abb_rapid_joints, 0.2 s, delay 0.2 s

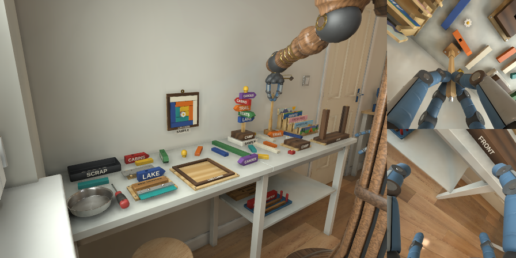R joints 60 -17 14 116 43 -92 14, 324 -542 819, 63 9 -77, 12 -99 -1, 195, tips 0 -110 179, 109 0 179, 0 109 179, -109 0 179. L joints -15 71 -48 41 45 -99 55, 810 -172 1087, 0 0 -100, -98 -18 0, 7, tips 0 12 179, 13 0 179, 0 -14 180, -14 0 179. Torso joints 473. Base. Camera -489 990 1309, 89 -37 -26, -39 -92 1
T_ROB_R: MoveAbsJ [60.2,-16.7,14.3,115.8,43.2,-91.8,13.8], vmax, fine, tool0;
T_ROB_R: g_MoveTo 195.4;
T_ROB_R: Set_thumb [0.0,-109.6,178.9];
T_ROB_R: Set_index [109.4,0.0,179.0];
T_ROB_R: Set_middle [0.0,109.4,179.0];
T_ROB_R: Set_ring [-109.4,0.0,179.0];
T_ROB_L: MoveAbsJ [-15.3,71.1,-47.7,40.5,45.0,-99.3,54.5], vmax, fine, tool0;
T_ROB_L: g_MoveTo 6.9;
T_ROB_L: Set_thumb [0.0,12.1,179.2];
T_ROB_L: Set_index [13.1,-0.1,178.9];
T_ROB_L: Set_middle [0.0,-14.5,179.6];
T_ROB_L: Set_ring [-13.6,-0.1,178.8];
Set_torso [472.6];
Set_base [0.0,0.0,0.0];

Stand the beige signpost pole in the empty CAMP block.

T_ROB_L: MoveAbsJ [-14.6,73.7,-48.9,41.8,47.5,-101.8,55.6], vmax, fine, tool0;
T_ROB_L: g_MoveTo 0.0;
T_ROB_L: Set_thumb [0.0,3.8,174.8];
T_ROB_L: Set_index [2.0,-0.1,172.6];
T_ROB_L: Set_middle [0.0,-1.2,172.3];
T_ROB_L: Set_ring [-2.5,-0.1,172.5];
Set_base [0.0,0.1,0.0];
